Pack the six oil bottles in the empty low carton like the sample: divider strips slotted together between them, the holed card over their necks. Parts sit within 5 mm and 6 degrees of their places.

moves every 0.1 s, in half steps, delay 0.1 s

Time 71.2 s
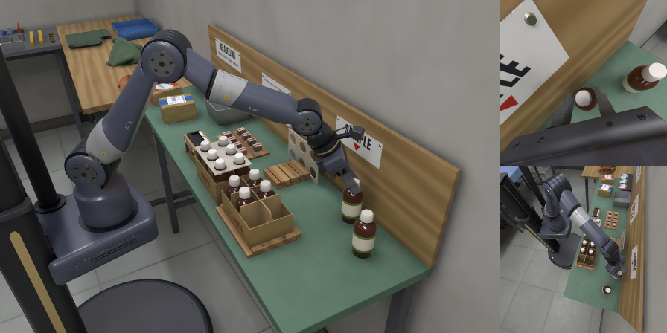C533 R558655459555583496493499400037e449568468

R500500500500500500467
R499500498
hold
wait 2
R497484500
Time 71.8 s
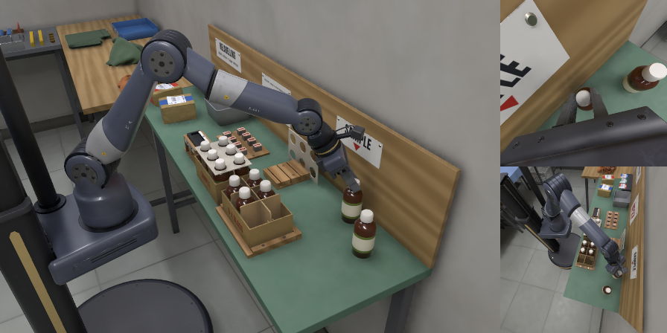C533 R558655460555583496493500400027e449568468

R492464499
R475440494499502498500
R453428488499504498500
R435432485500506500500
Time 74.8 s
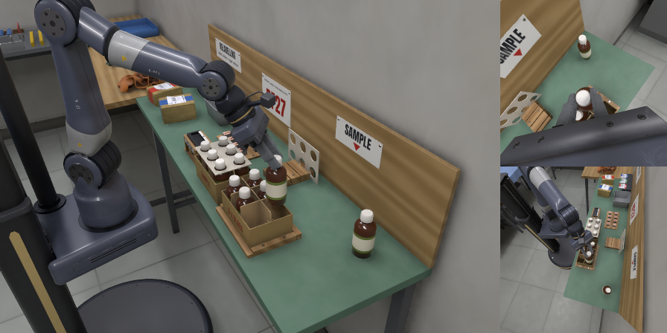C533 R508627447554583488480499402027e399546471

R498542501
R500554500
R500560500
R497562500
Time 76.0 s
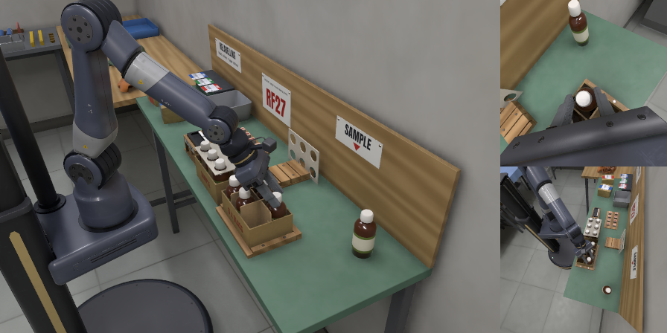C533 R508653447554583488480500402042e413549468

hold
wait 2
R498482501
R503462500
R515442496
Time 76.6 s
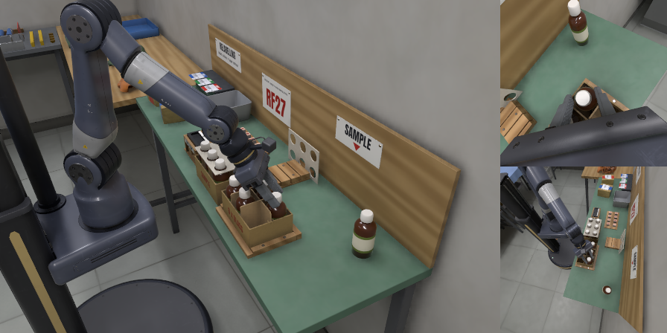C533 R508652447554584488480500402042e412549468

R531432488
R557444476499502498500
R580466469500502497504
R591488465502502499500
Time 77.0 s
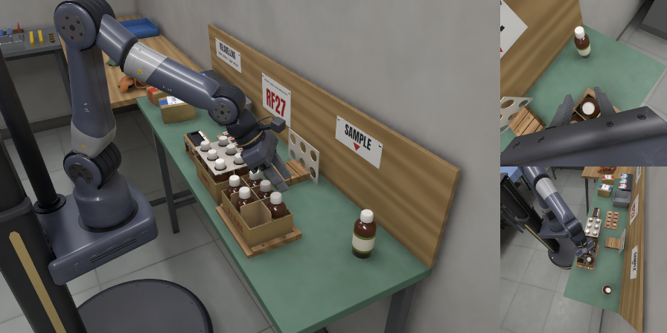C533 R515639444554583488479499402042e411549468

R594498465500502500500
R594506465499502498500
R593512463499504498500
R587516465
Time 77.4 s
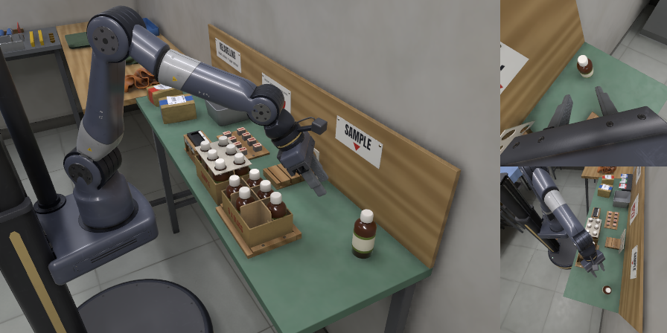C533 R533638437554583487478500403046e428555463

R578516470500502497500
R557518479
R533518487
R512508496
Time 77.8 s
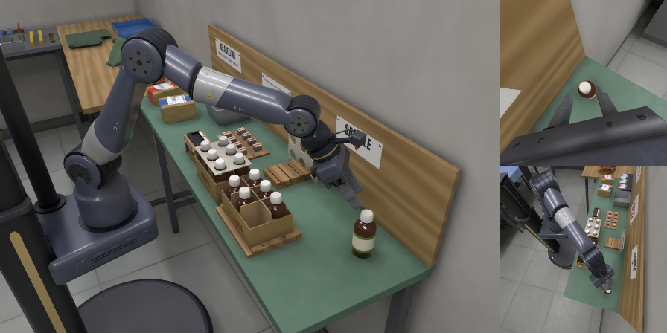C533 R552642430554583486476500403046e443565459

R502500499
R498498501
hold
hold
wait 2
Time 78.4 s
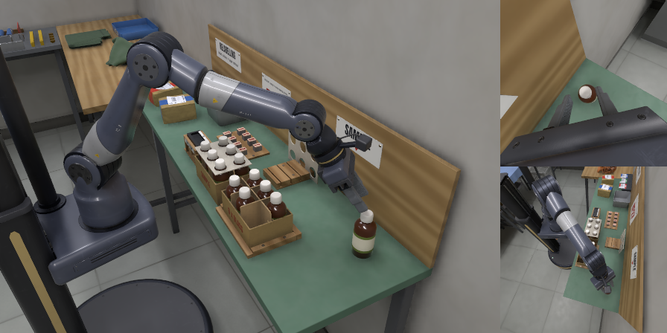C533 R555644429555583486476500403046e445566458

R496498501
hold
R498498501
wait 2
R503512498498500501500
R509528495
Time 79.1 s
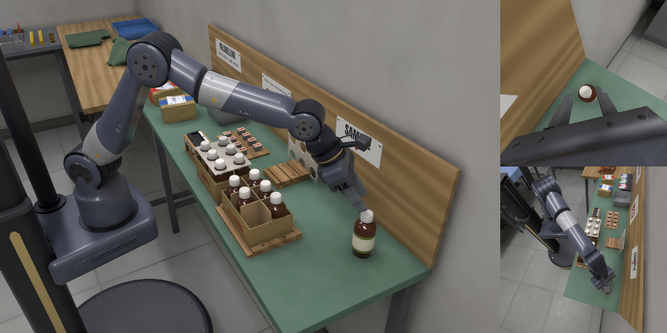C533 R554644429555583486476500403046e445566458

R512536496
R512534496500502500500
R510530497
R509524498
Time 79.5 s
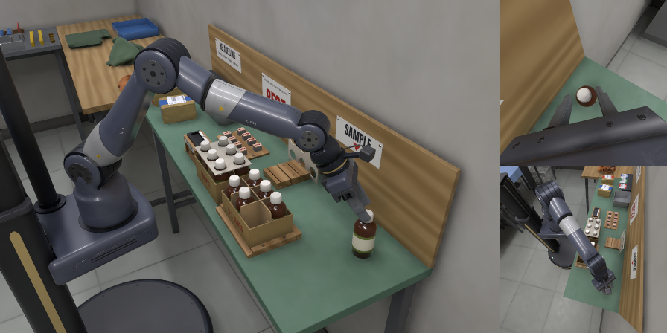C533 R557651428554583486475499403046e449570457

R504512499
R500502500
hold
R498498501500500500460
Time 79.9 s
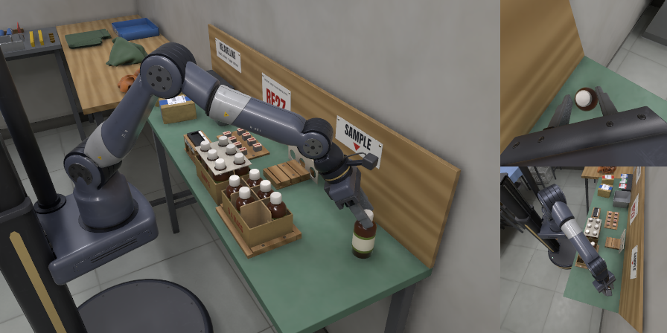C533 R558655428554583485475499403046e451572457

R500498500500500500460
R500500500500500500460
R497500500500500500467
hold
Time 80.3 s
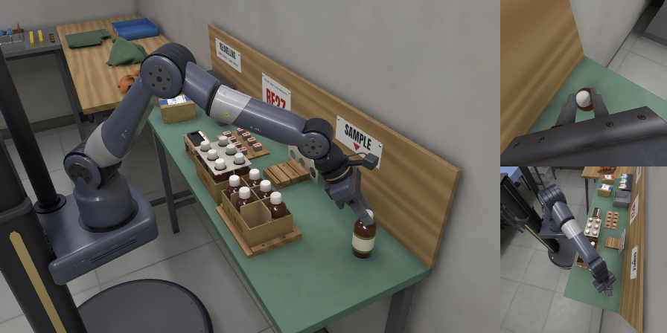C533 R559655428554583485475499403028e451572457

hold
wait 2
R494480502
R487460503
R465438507499500498500
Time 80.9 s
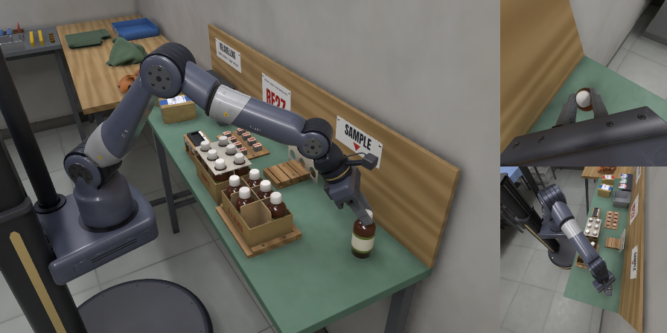C533 R558654428553583486475499403027e451571457

R441430512
R425428515
R417432516500502500500
R413438519
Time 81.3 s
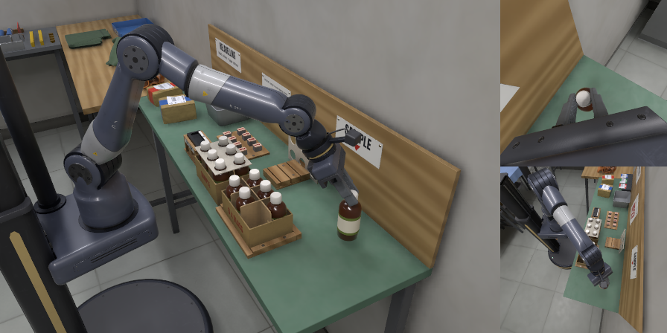C533 R549642430554583485475499403027e438561460

R412440520
R411444519
R409446517500502500500
R405448518
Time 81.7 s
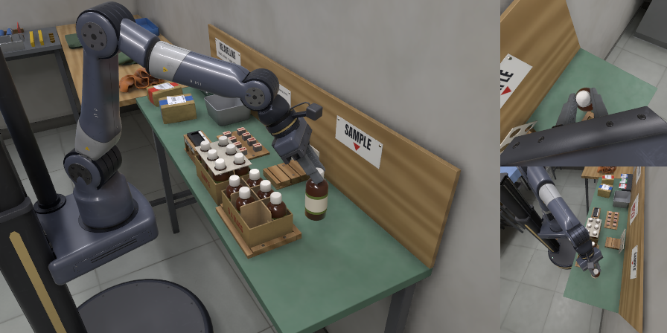C533 R528627434554583485474499403027e419551465

R405454518
R403464519
R406480519500502500500
R424508516
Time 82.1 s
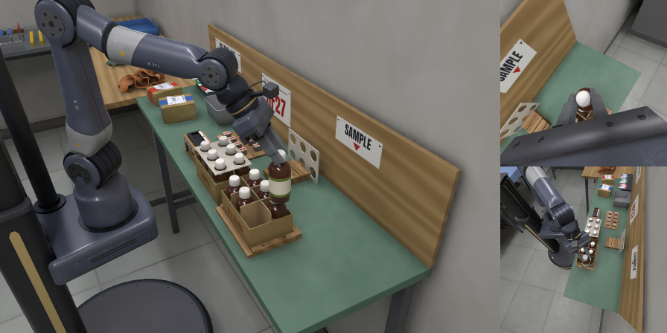C533 R510618438554583484473499404027e397546471

R447534510
R474542505
R491536502
R500520500
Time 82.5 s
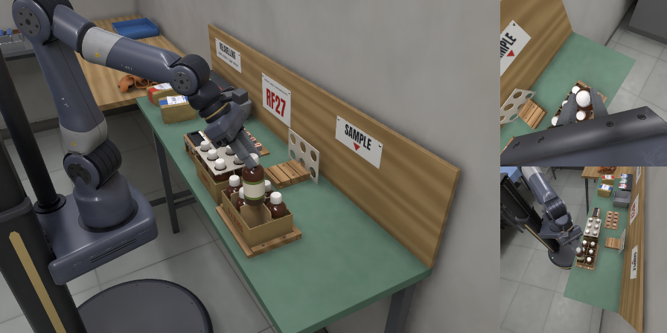C533 R495623441554582484472499404027e387546474

hold
R500498500
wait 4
R502500499
hold
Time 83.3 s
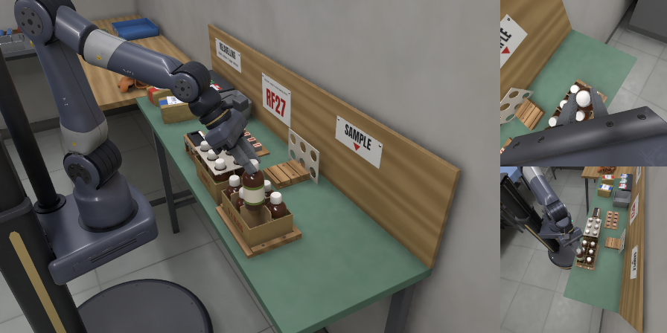C533 R495625441554583484472499404027e388546474

hold
hold
R499508498
R499520498
R499526498501502502500
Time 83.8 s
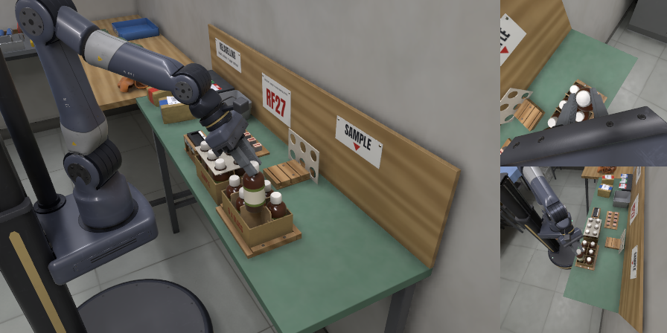C533 R495626440554583484472499404027e388546473

R497528500
R498540501
R500554500
R500562500
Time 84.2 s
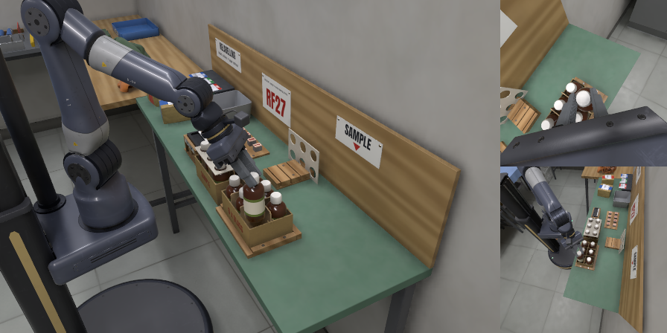C533 R495636440553583484472499404027e392546472

R498562501
R498556501
R500546500
R500534500
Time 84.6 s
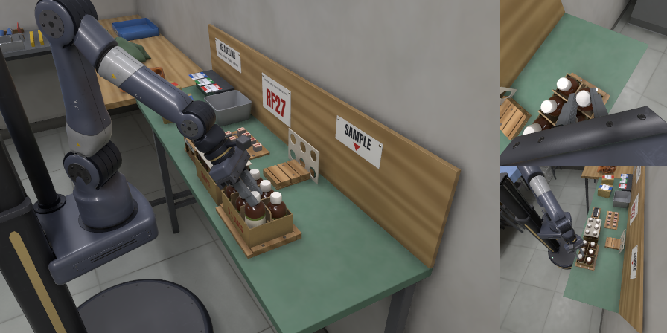C533 R495648440553583484472499404027e400546470

R498522501500500500515
R498510501
hold
hold
